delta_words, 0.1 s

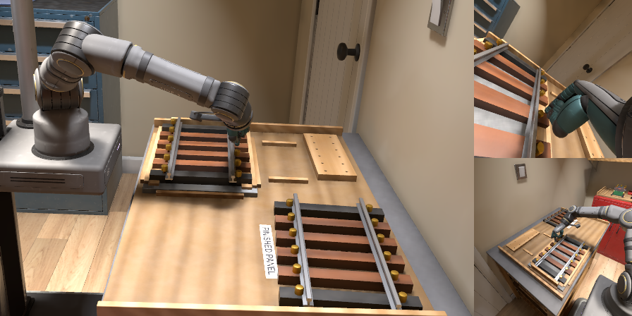R 32 494 1173, 2 96 28, 32 -27 91, 0, tips 18 37 67, 15 41 104, 5 37 63. Base. Camera 578, 2 41 91, 100 -6 0

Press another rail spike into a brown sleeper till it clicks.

R up 7 away 16t500500500i500500500m500500500 B500500500
